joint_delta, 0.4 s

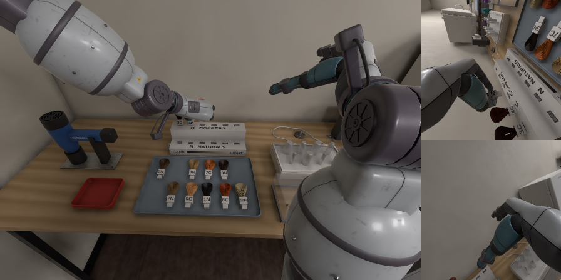R joints 61 -12 -17 139 -7 -89 60, 673 23 401, 62 68 -39, 79 -52 33, 119, tips 21 -14 152, 30 130 154, 6 130 155. L joints -8 137 8 121 -22 -27 81, 768 322 163, 72 33 -60, -42 91 0, 7, tips 22 -38 152, 24 -77 154, 9 -55 79. Torso joints 400. Camera 227 34 541, 70 32 -63, 42 -91 0

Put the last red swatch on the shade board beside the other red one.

R500500501500501500500500t500500500 L443466547465488472445493t502489497i501510497m500500500
